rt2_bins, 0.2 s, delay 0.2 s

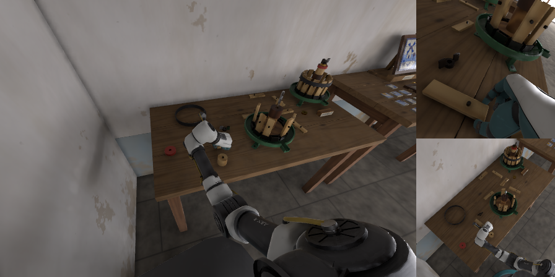R 547 -344 17, 25 -4 -97, -15 -99 0, 17, tips 15 23 124, 15 67 125, 7 43 71, -10 41 63, -21 40 57. Base. Head -26 43. Camera 96 -39 632, 61 -32 -72, -44 -90 3

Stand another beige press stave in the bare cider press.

0 142 126 158 128 139 129 249 128 128 128 128 128 128 128 128 128 128 128 128 128 128 128 128 128 128 128 128
